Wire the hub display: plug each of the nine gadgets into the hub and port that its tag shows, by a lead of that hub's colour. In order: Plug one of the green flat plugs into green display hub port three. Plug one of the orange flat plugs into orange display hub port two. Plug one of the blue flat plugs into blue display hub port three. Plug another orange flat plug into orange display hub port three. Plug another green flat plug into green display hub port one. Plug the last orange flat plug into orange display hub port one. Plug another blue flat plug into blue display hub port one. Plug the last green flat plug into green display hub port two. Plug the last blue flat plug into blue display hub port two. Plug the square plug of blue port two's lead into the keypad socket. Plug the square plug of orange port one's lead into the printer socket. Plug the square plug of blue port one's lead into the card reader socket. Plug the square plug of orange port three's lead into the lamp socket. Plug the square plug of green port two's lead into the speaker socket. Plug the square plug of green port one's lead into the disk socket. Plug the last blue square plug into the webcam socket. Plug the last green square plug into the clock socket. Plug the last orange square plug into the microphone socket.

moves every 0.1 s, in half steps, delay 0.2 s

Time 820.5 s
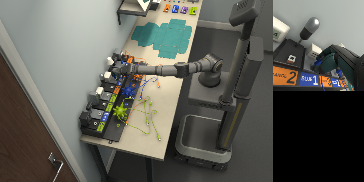C550 R437841569477597512428475565015t514520605i513559605m505536562e543790529

R499448506498496497500
R500442507497484490500m500500499
R501448512495468479500m500500498e496452552
R499462516492450471500
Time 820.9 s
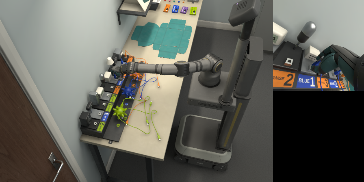C550 R437836569478597512428476565015t513520605i513559605m505537565e544787530

R497474520490440465500m500499499
R497484517490444470500
R498488514492454476500
R499492508495470486500
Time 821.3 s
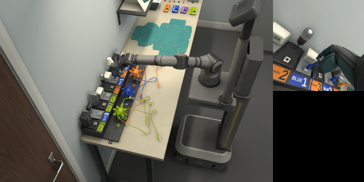C550 R437830570489599505413489548015t513520605i513559605m505537563e542780540

R502496506497484492500
hold
R501500502
hold
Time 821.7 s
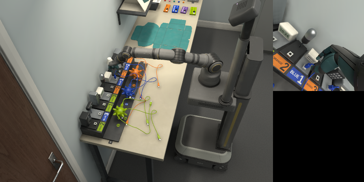C550 R437829572499600501405499530015t513520605i513559605m505536563e540780550

hold
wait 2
Rt499497501i499504501
Rt499488502i499514502
Rt500477500i500524500
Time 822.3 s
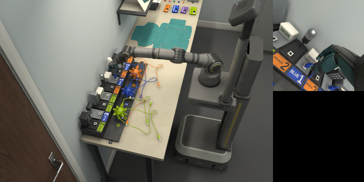C550 R437829572500600500404500529015t513520605i513559605m505536563e540780550

Rt500474498i500524497
Rt501480497i501516497
hold
Rt500496499
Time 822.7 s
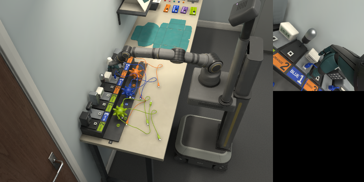C550 R437829572500600500404500529052t513496605i512584605m505536563e540780550

hold
R501500502499500498500t500502501i500493502
R498502501493500493500t500508501i500488496
R498506501486498488500t500511497i500485490
R497510502487498489500t500511494i500488486
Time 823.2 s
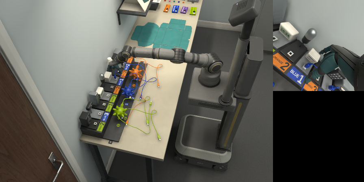C550 R437829572500600500404500529059t513490603i513587604m505536563e540780551

R497514500i500491490
R497518500t501503494i501490496
R498522497497500500500t501500490i501490499
R497524500t499501488i500495500
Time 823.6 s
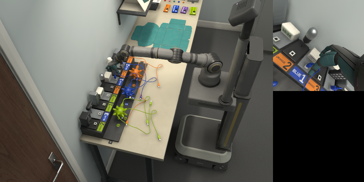C550 R437830571505600494404507528035t512505605i513568592m505536563e537784555

R498526501t499508492i500495500
R500528503t500510495
R501528504t501510497
R502526506t501505499
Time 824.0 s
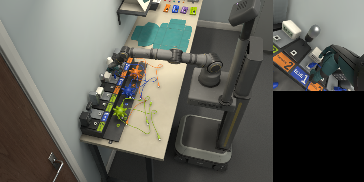C550 R436834571506600493404507528027t513509593i514560592m505536563e537786555

R503522508
R503514508t500502500
R503508508t500504500
Rt500503500
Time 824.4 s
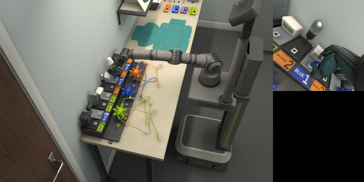C550 R436838572506600493404507528017t514518591i514557592m505536563e536786555

Rt500501499i500496499m500500499
Rt500501500i500499500m500501500
Rt500502499i500498499
Rt501501500i500502500
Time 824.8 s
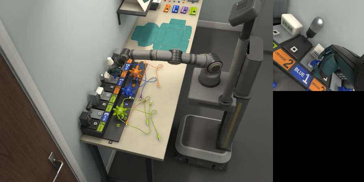C550 R436839572505600493404507528013t514521591i514556592m505536562e537786555

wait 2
R501500502m500499500
R501502502501498502500
hold
R503502500
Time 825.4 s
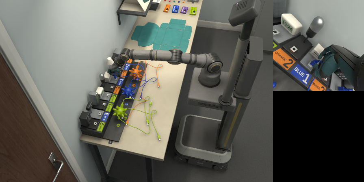C550 R437839572505600493404507528013t515522590i514557591m505537563e537786555

hold
hold
Rm500501500
Rt500503500i500498500
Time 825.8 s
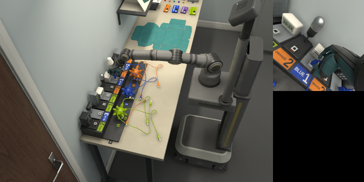C550 R437840572505600494404506527012t515522590i514557591m505536562e537785554

Rt500505500i500495500
hold
Ri501495500m500500501
Ri501495500
Rt500501500i501495500
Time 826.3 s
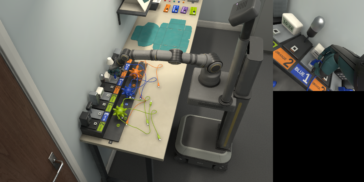C550 R437840572505600494404506527007t515526590i515553591m505537562e537785554

Rt500502500i500495500
Rt500502500i500495500
Rt500503500i500499500
Rt500504500i500501500
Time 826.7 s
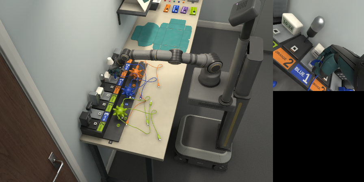C550 R437840572505600494404506527002t515528590i515547592m506537563e537785554

Rt501504498i501495498m500500499
Rt502513492i503486491m500500497
Rt503521485i505479483
Rt504524482i506477480m500500497
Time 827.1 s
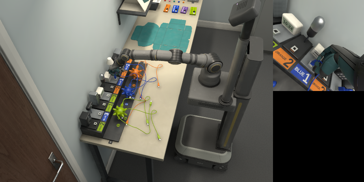C550 R437840572505600494404506527000t515530590i516546592m506537562e537785554

Rm500500497
R501502502501500502500t503523484i505478482
R503502500505502504500t504525481i506476479m500500497
R503504498508502504500
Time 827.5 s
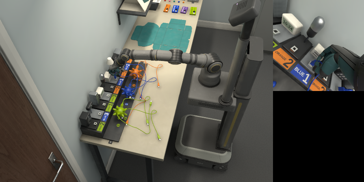C550 R437840572505600494404506527000t515530591i516546592m506537558e537785554

R505506496509502506500t504525480i506475478m500500497
R505508496508502504500
R503512498508502504500
R503516498t504526480m500501498
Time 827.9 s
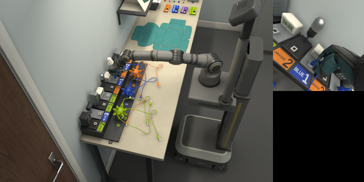C550 R437839572502600498404502529000t515530591i516546593m506537555e538784552

R502520499
R503524500
R501530502
R501532502
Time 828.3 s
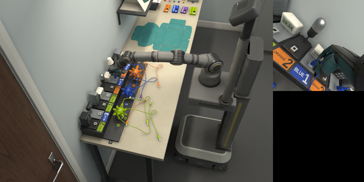C550 R437840572499600501404499529000t515531591i516546592m506538553e539783549

R501528502
R503530500
R503532500
R501532502
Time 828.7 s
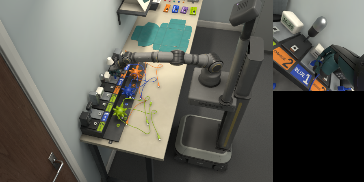C550 R437841572499600501404499529000t515531591i516546592m506538553e538783549

hold
hold
R503532500
hold
hold
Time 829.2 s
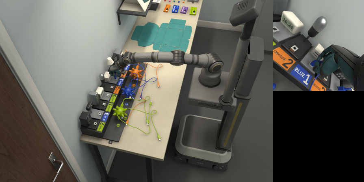C550 R437841572499600501404498529000t515531590i516546592m506538553e538783549

hold
R501520502
R501510502t504525481i506475478
R501508502t503518489i504482486m500499502
Rt501503497i501499496m500498506
Rt500491500i499512499m500500506
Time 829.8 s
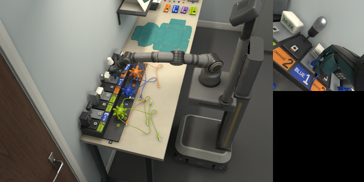C550 R437841572499600501404499529000t515531591i516546592m506538553e538783549

Rt499488501i498514500m500500508
Rt499487502i497514501m499500507
Rt500493500i499506500m499500506
Rt500499500i500501500m499501505
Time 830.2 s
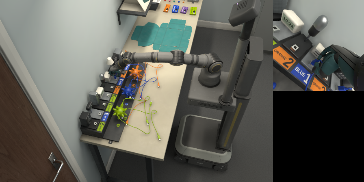C550 R437841572500600501404500529009t514525590i515555591m506537558e538783549

R499500498i500499500m500501504
R496484488t500501500
R496464474i500499500
R513430453
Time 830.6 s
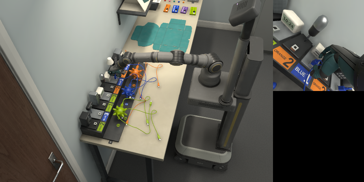C550 R437841572500600501404500529017t514519591i514560591m505536563e538783549

R539402442m501500500e543438454
R575388443m500500499e574406441
R601386449m500500497e596392442
R617392457e615388454
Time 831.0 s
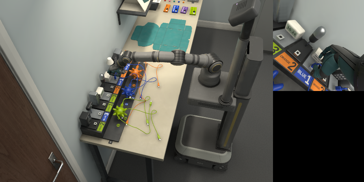C550 R438833566500600501404500529016t514519591i514560591m505537565e541779546

R623398462e621398469
R609416470e607418484
R586436479e585442495
R553460488
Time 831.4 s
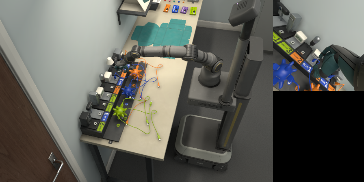C550 R454815558499600501404499529016t514519591i514559591m505537563e557762538

hold
hold
hold
hold
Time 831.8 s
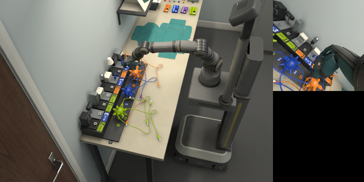C550 R465807555500600501404500529016t514519591i514559591m505537562e568755537

hold
Rt500498503i499503505
Rt500491510i498512511
R501500502t501479513i499523512
Rt501474509i500522507
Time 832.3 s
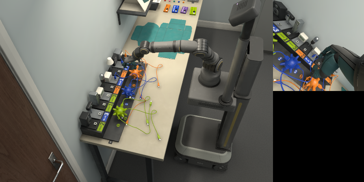C550 R465807555500600501404500529019t514518593i513562595m505537562e568755537

Rt499481503i501516501
hold
Rt498496499
hold
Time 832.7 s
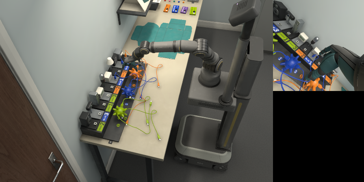C550 R466807555500600501404500529057t514493604i513587604m505537562e568755537

hold
Rt500499500
B502504500
B506513500
B512524500
B517535500
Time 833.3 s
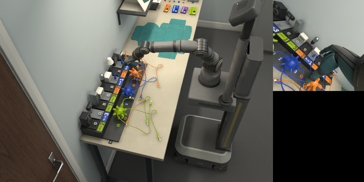C550 R465807554500600500404500529061t513489603i513589604m505537562e568755537

B522545501
B525552501
B528557500
B529559500
